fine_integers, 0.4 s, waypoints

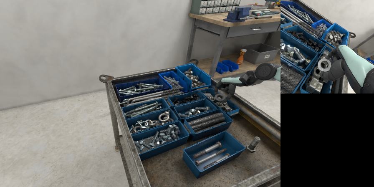R 879 28 96, 6 19 -98, 99 11 8, 30, tips 15 14 124, 15 74 125, 7 44 66, -10 41 59, -22 41 53. Camera 404 643 589, 77 -26 -59, -33 -94 -1
87874,2834,9641,-20251,-22792,-2787,2985,1478,1425,12421,1518,7409,12548,661,4411,6558,-980,4142,5883,-2156,4072,5287

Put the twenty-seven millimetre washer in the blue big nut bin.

88246,2740,7377,-20305,-22836,-2833,1484,1504,2113,12358,1585,6690,12455,663,4419,6559,-999,4098,5954,-2125,4076,5274
